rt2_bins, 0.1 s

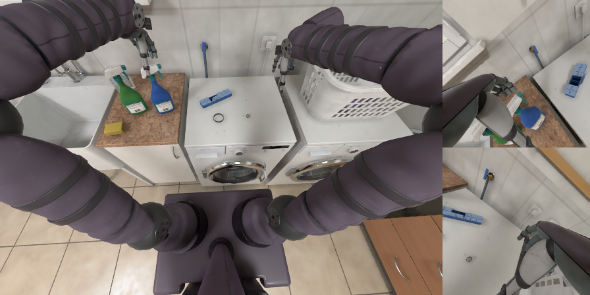R 593 -276 256, 0 0 -100, 100 0 0, 82, tips 15 -25 137, 15 109 141, 7 36 82, -8 31 76, -23 30 68. L 629 245 315, 0 0 -100, -100 0 0, 114, tips 15 24 137, 21 -109 141, 4 -109 141, -13 -110 136, -28 -111 118. Camera 38 -4 667, 49 -3 -87, -5 -100 0

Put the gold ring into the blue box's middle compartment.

0 128 128 128 128 128 128 74 128 128 128 128 128 128 128 128 128 128 129 126 128 128 124 128 128 128 128 128 128 0 128 128 128 128 128 128 128 128 128 128 128 128 128 128 128
